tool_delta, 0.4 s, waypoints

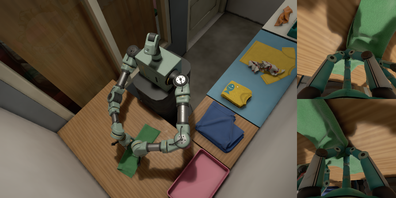R -364 1349 326, 10 99 -7, 12 6 99, 8, tips 0 -15 146, 3 2 146, -14 8 145. L -267 1349 258, -9 99 7, -91 -6 -41, 6, tips 0 4 143, -5 -4 145, -21 -8 142. Base. Camera 2204, -14 88 45, 99 16 0

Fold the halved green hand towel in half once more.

R497501473500501500516t500525485i469482469m529483477 L497501474501501500515t500480486i476521472m525510487 B500500500
